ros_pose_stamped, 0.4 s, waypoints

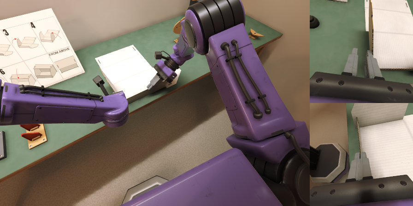R 523 -192 49, -10 76 -64, 99 13 1, 1. L 519 -13 79, 77 0 -64, 0 -100 0, 20. Camera 114 -29 580, 51 -23 -83, -41 -91 0
right_pose: {position: {x: 0.5226, y: -0.1919, z: 0.0487}, orientation: {x: -0.597, y: -0.682, z: -0.281, w: 0.316}}
right_gripper: {position: 0.0010}
left_pose: {position: {x: 0.5187, y: -0.0135, z: 0.0793}, orientation: {x: -0.906, y: 0.003, z: -0.423, w: 0.001}}
left_gripper: {position: 0.0197}

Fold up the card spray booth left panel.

right_pose: {position: {x: 0.5221, y: -0.1917, z: 0.0467}, orientation: {x: -0.595, y: -0.683, z: -0.277, w: 0.320}}
right_gripper: {position: 0.0000}
left_pose: {position: {x: 0.5236, y: -0.0360, z: 0.0838}, orientation: {x: -0.906, y: 0.003, z: -0.423, w: 0.000}}
left_gripper: {position: 0.0198}
